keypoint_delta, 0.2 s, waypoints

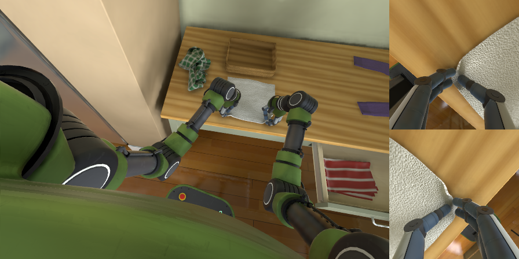R 360 781 414, 2 100 -4, 49 -4 -87, 4, tips 0 -14 144, 12 5 147, -12 8 147. L 155 781 458, -4 100 -2, 84 4 55, 5, tips 0 15 144, 12 -5 147, -12 -9 147. Base. Head 21 65. Camera 1544, 0 91 42, 100 0 0

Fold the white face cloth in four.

R500506502502500492498500500t500495502i500495500m500495500 L501506501501500501494498496t500505502i500504500m500505500 B500500500
